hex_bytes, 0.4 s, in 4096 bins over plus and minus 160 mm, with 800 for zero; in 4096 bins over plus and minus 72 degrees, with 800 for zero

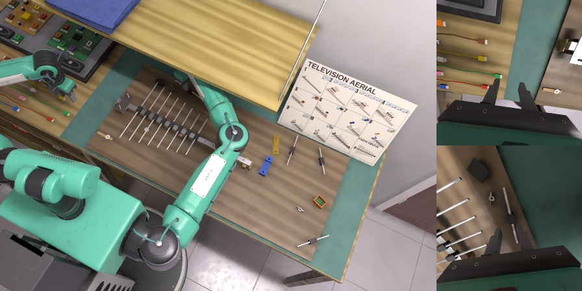R -67 1259 812, 0 100 -1, 65 1 76, 32. L -526 1221 722, 1 100 1, 89 0 -45, 40. Base. Camera 1343, 4 92 40, 100 -4 0

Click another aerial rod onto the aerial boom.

84183784C7F78097C0B59800800800800800800A2E800800800
